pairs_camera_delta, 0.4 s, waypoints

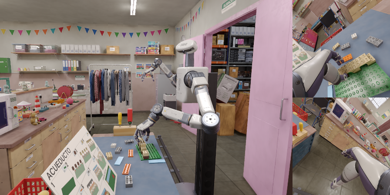R 19 -182 1875, 0 99 13, -100 1 -7, 96, tips 15 -12 123, 21 106 124, 4 106 125, -13 107 122, -28 104 102. L -24 273 1152, -1 99 13, 97 -3 23, 37, tips 15 -21 124, 25 -73 126, 7 -73 125, -10 -42 57, -22 -41 51. Base. Camera 522, 0 -99 -13

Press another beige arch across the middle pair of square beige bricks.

L: position x=+0 y=-4 z=-1 rotation rx=+0.0 ry=+0.5 rz=+0.1 grip=-23 thumb thumb_x=+0 thumb_y=-11 thumb_z=+0 index index_x=-1 index_y=+13 index_z=+0 middle middle_x=+0 middle_y=+13 middle_z=+0 ring ring_x=+0 ring_y=+2 ring_z=+9 little little_x=+1 little_y=+2 little_z=+8 | base forward=+0 left=+0 turn_left=+0.0
